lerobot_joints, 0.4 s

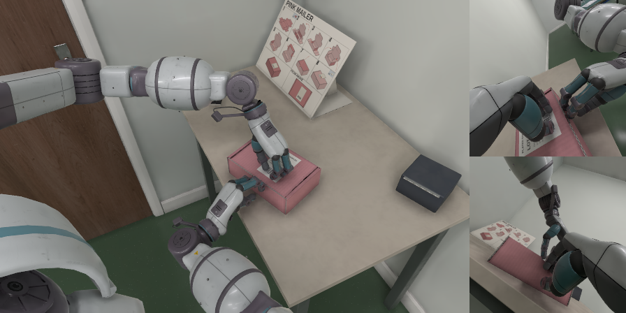R joints 55 31 -97 107 -61 -92 104, 596 -6 48, 86 -6 -51, 51 -3 86, 19, tips 21 39 153, 30 77 154, 6 79 155. L joints 78 33 -75 91 90 -60 -46, 664 -12 92, 1 0 -100, 6 100 0, 19, tips 19 -39 152, 30 -77 154, 6 -79 154. Torso joints 515. Base. Camera 150 -449 864, 45 52 -72, 70 -72 -7
{"right_j1.pos": 55.2, "right_j2.pos": 30.9, "right_j3.pos": -96.6, "right_j4.pos": 107.0, "right_j5.pos": -61.0, "right_j6.pos": -92.1, "right_j7.pos": 104.5, "right_grip.pos": 16, "right_thumb_x.pos": 21.5, "right_thumb_y.pos": 38.7, "right_thumb_z.pos": 153.1, "right_index_x.pos": 30.0, "right_index_y.pos": 77.0, "right_index_z.pos": 154.2, "right_middle_x.pos": 6.0, "right_middle_y.pos": 78.6, "right_middle_z.pos": 154.9, "left_j1.pos": 77.5, "left_j2.pos": 33.2, "left_j3.pos": -74.6, "left_j4.pos": 91.1, "left_j5.pos": 90.2, "left_j6.pos": -60.1, "left_j7.pos": -46.1, "left_grip.pos": 16, "left_thumb_x.pos": 19.4, "left_thumb_y.pos": -39.2, "left_thumb_z.pos": 151.7, "left_index_x.pos": 29.7, "left_index_y.pos": -77.4, "left_index_z.pos": 153.8, "left_middle_x.pos": 6.2, "left_middle_y.pos": -79.1, "left_middle_z.pos": 153.7, "t1.pos": 515.2, "forward.pos": 0.0, "left.pos": 0.0, "turn_left.pos": 0.0}

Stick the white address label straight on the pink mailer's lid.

{"right_j1.pos": 53.8, "right_j2.pos": 31.7, "right_j3.pos": -97.6, "right_j4.pos": 110.0, "right_j5.pos": -62.8, "right_j6.pos": -94.5, "right_j7.pos": 102.9, "right_grip.pos": 27, "right_thumb_x.pos": 21.4, "right_thumb_y.pos": 32.2, "right_thumb_z.pos": 153.1, "right_index_x.pos": 30.0, "right_index_y.pos": 89.6, "right_index_z.pos": 155.6, "right_middle_x.pos": 5.9, "right_middle_y.pos": 84.7, "right_middle_z.pos": 155.0, "left_j1.pos": 79.7, "left_j2.pos": 34.8, "left_j3.pos": -74.4, "left_j4.pos": 93.6, "left_j5.pos": 91.9, "left_j6.pos": -61.5, "left_j7.pos": -44.4, "left_grip.pos": 22, "left_thumb_x.pos": 21.1, "left_thumb_y.pos": -32.3, "left_thumb_z.pos": 153.4, "left_index_x.pos": 29.7, "left_index_y.pos": -84.7, "left_index_z.pos": 155.0, "left_middle_x.pos": 6.2, "left_middle_y.pos": -85.1, "left_middle_z.pos": 154.9, "t1.pos": 515.7, "forward.pos": -0.2, "left.pos": 0.0, "turn_left.pos": 0.0}
